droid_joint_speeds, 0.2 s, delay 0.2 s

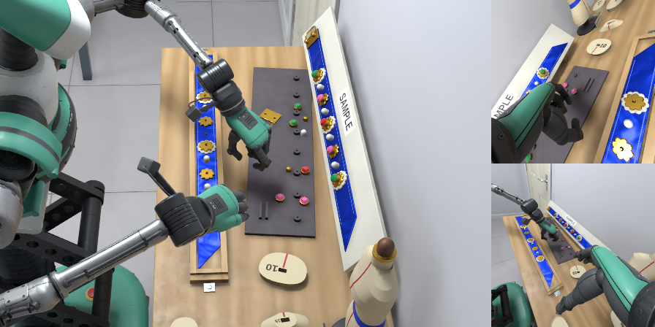R joints 74 97 -53 123 128 -61 -6, 392 -242 277, -21 37 -91, 80 60 6, 96, tips 15 -12 123, 21 106 124, 4 106 125, -13 107 122, -28 104 102. L joints 76 53 -82 115 56 -53 29, 494 89 68, -1 0 -100, -78 62 1, 18, tips 17 -24 107, 17 -70 108, 6 -44 74, -10 -40 66, -21 -39 60. Torso joints 207. Base. Camera 394 -1116 1305, 6 70 -71, 100 -6 2

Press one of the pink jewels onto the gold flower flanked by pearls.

[0.00, 0.00, 0.00, 0.01, 0.00, 0.00, 0.01, 0.00, 0.000, 0.000, 0.000, 0.000, 0.000, 0.000, 0.000, 0.000, 0.000, 0.000, 0.000, 0.000, 0.000, 0.000, 0.000, 0.01, -0.51, 0.01, -0.72, 0.22, 0.10, -0.43, 0.81, 0.000, 0.000, 0.000, 0.000, 0.000, 0.000, 0.000, 0.000, 0.000, 0.000, 0.000, 0.000, 0.000, 0.000, 0.000, 0.000, 0.000, 0.000, 0.00]
